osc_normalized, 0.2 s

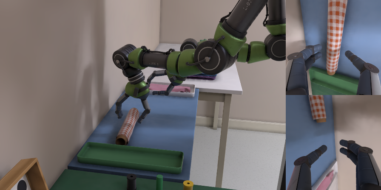R 491 -213 897, 84 3 -54, 54 2 84, 32, tips 0 -25 145, 12 24 147, -12 24 146. L 537 10 850, 24 1 -97, -97 -4 -24, 60, tips 0 39 145, 12 -38 147, -12 -37 147. Base. Camera 260 1140 1365, 19 -92 -34, -98 -20 1

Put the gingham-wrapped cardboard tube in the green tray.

[0.000, 0.000, 0.000, 0.000, 0.000, 0.000, 0.49, 0.000, 0.000, 0.000, 0.000, 0.000, 0.000, 0.000, 0.000, 0.000, 0.027, 0.006, -0.103, -0.004, 0.036, 0.014, 0.05, 0.000, 0.000, 0.000, 0.000, 0.000, 0.000, 0.000, 0.000, 0.000, 0.000, 0.000, 0.000]
